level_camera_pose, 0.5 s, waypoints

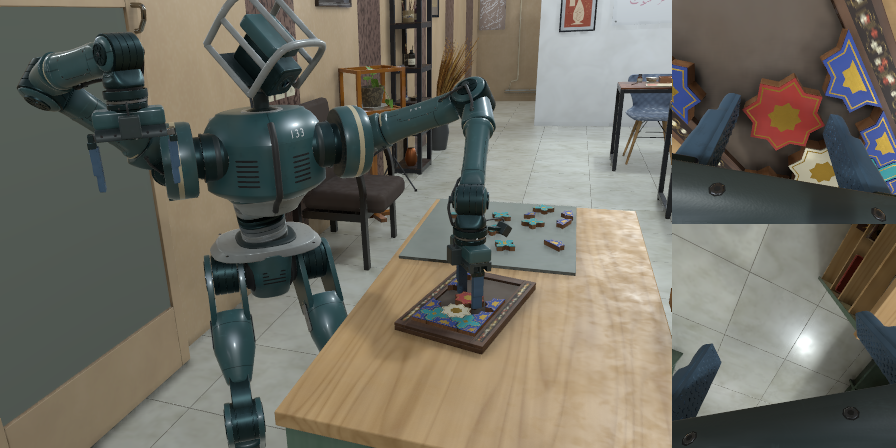R -347 231 954, 0 100 0, 95 0 31, 110. L 254 551 1105, 1 100 -1, 17 -1 -99, 68. Base. Camera 1384, -2 32 95, 100 5 0
R413558489500600500595500531110 L564638526501600499517499401068 B500500500

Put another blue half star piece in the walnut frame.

R413558488 L571631533501600499502499400032
